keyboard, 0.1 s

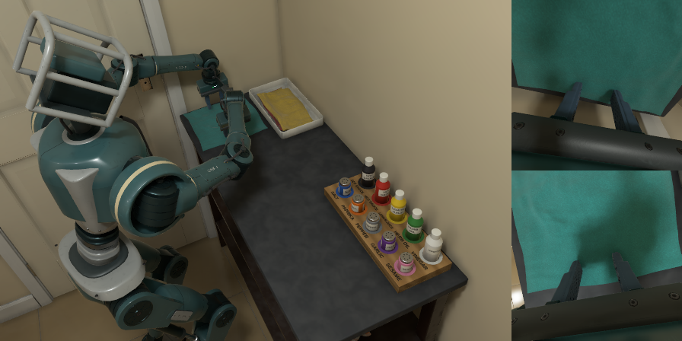R -200 1072 1336, -16 91 38, 92 0 39, 47. L -274 1070 1512, -6 99 14, -92 0 -40, 44. Base. Camera 1897, -8 69 72, 99 11 0

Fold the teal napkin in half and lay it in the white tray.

R> d1 f1 w1 L> d1 f3
